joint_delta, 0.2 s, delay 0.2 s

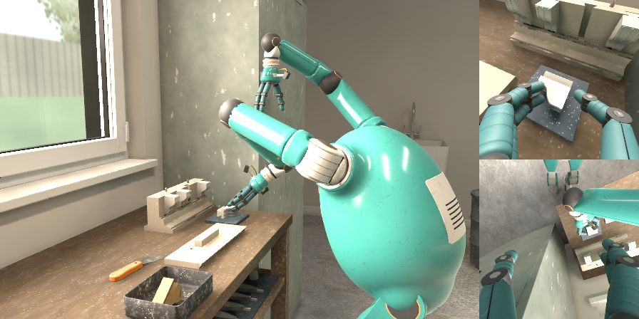R joints 154 47 -79 70 127 -115 -24, 436 -55 398, 0 0 -100, 0 100 0, 126, tips 0 -75 146, 12 74 147, -12 74 147. L joints 137 34 -112 121 -107 96 64, 481 114 58, 60 50 -63, 64 -77 0, 45, tips 0 31 145, 12 -30 146, -12 -31 146. Torso joints 403. Base. Camera -485 1278 448, 62 -77 -15, -78 -63 0

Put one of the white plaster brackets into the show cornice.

L474484486493476496519501t500500500i500500500m500500500 B500500500
